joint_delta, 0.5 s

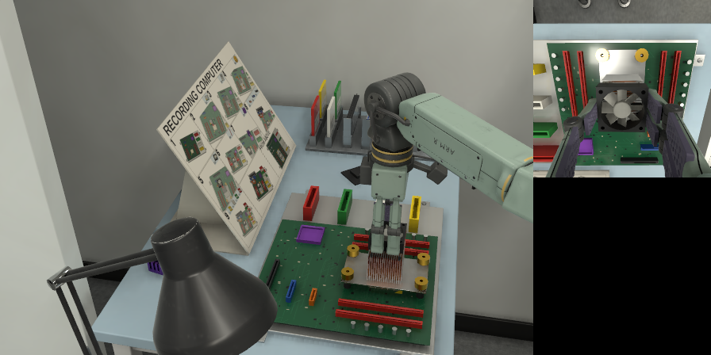R joints -85 98 78 128 77 95 137, 572 129 124, 0 0 -100, 1 100 0, 57. Torso joints 621. Base. Camera 509 1024 809, 24 -81 -54, -97 -25 -5

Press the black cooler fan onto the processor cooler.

R499494512504512493495489 B500500500
